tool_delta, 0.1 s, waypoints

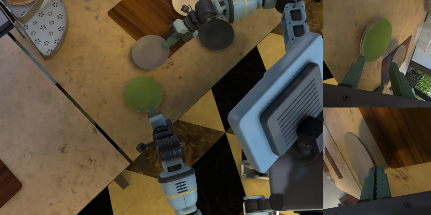R -2 1263 714, -69 66 -29, 62 75 24, 2. L -53 1216 399, -26 63 74, -24 -78 58, 45. Camera 2097, -2 94 33, 100 2 0

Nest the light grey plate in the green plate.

R436470534507490492498 L500505490500500500500
